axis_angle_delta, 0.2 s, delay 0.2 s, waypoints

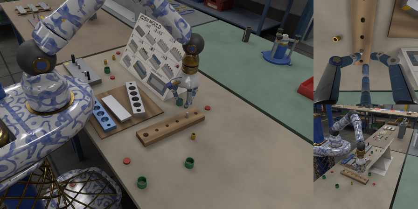R 461 -300 104, 0 0 -100, 66 75 0, 27, tips 0 -22 146, 19 11 146, -19 10 146. Base. Camera -172 -701 707, 58 50 -64, 68 -73 3

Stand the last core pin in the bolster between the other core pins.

position: 0.3 -1.7 -0.9; rotation: -0.80 -0.51 -0.33 0.8; thumb: 0.0 0.1 0.0; index: 0.0 0.0 0.0; middle: 0.0 0.0 0.0
base: 0.0 0.0 0.0
